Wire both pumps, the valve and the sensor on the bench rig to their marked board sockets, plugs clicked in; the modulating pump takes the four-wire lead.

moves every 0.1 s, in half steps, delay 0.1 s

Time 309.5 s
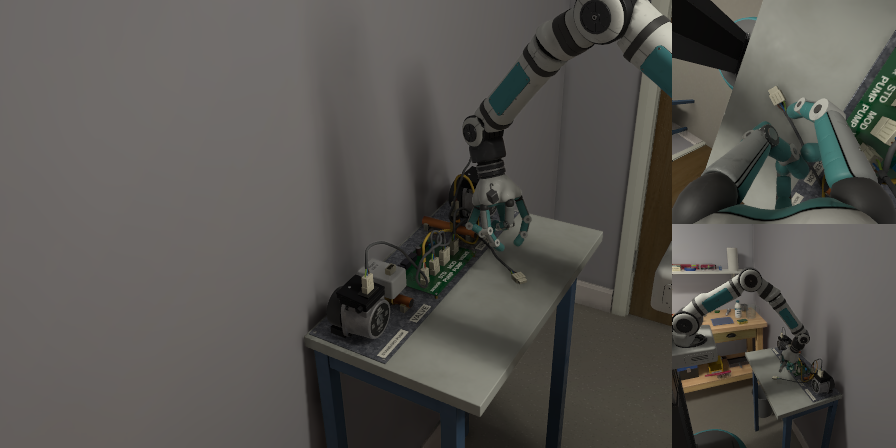C531 R574728603517589458462545581038t500528599i519494647m516522608r484522608l477493647e610597578

R505514498
R503506499
R501502498500500500500
hold
hold
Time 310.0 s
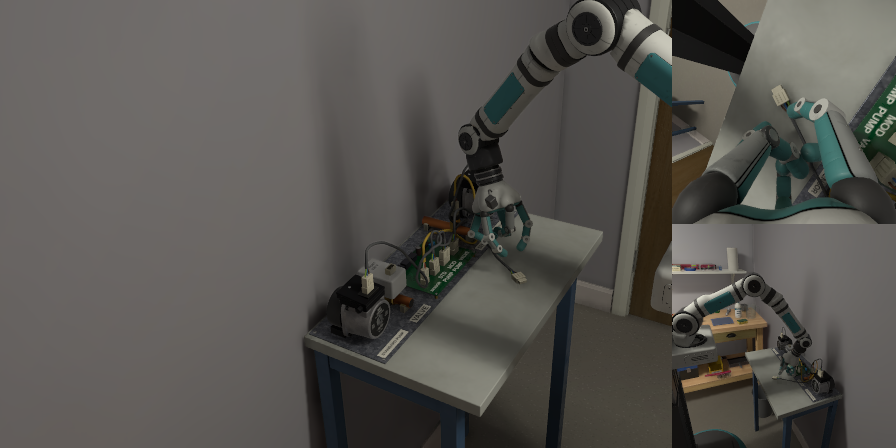C531 R576732604520587456463548579038t500528600i519494647m516522608r484522608l477493647e608601579

R502498501
hold
R503498499
Ri504499500
hold
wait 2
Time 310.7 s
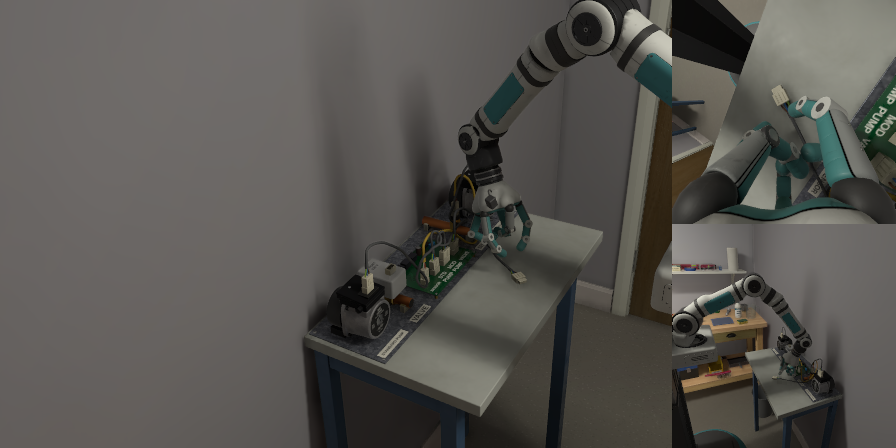C531 R576732604520587456463548579038t500528600i522493646m516522608r484522608l477493647e608601579

hold
hold
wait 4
R509514484500504500500
R516530472499510502500
R517540470499510502500
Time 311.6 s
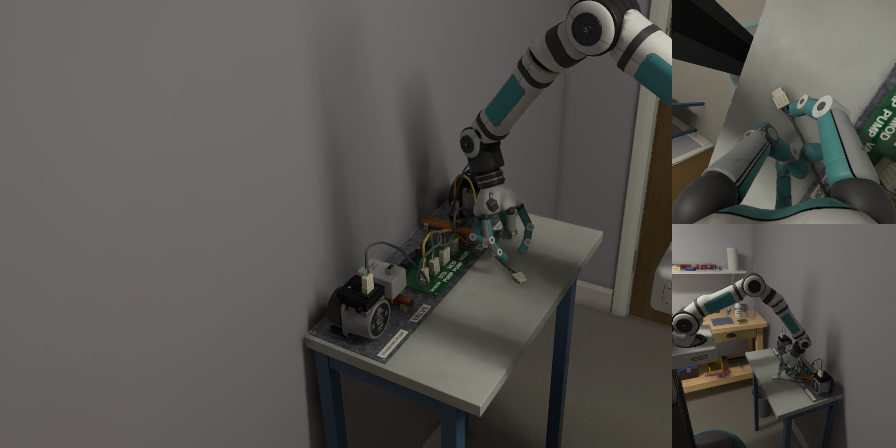C531 R577734601519587455465549580038t500528600i523493647m516522608r484522608l477493647e608601579

R515542477502508501500
R509536484502506501500
R505524491
R502514497
hold
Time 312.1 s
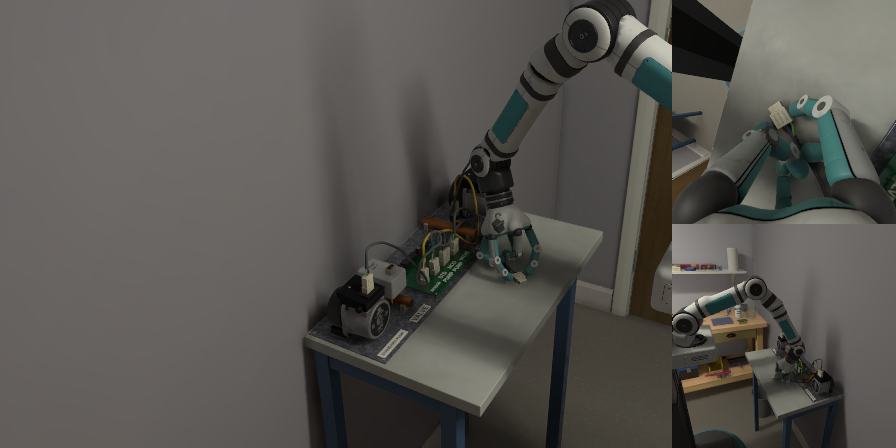C531 R579744597516588455469548582038t500528599i523493647m516522608r484522608l477493647e607605581

hold
R502498501
hold
hold
Ri494502500l506502500
Ri489504496l511503496
